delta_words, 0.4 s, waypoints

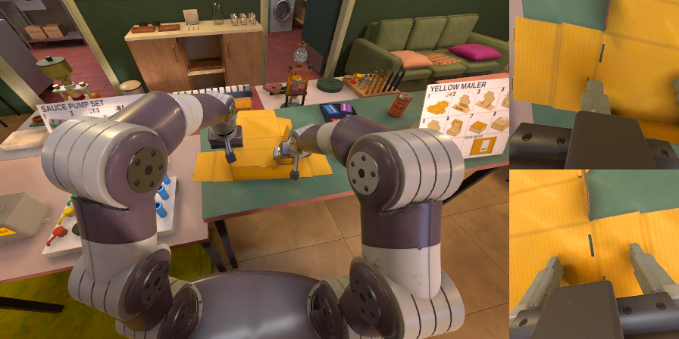R 121 504 502, -3 83 56, 100 0 6, 94. L -88 450 462, -1 95 30, 100 -1 6, 0. Base. Head 0 49. Camera 525, -1 76 65, 100 1 0

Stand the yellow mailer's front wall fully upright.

R left 2 down 15 away 2 tipaway 0 L left 1 up 18 away 39 tipaway 4 open 1 B500500500
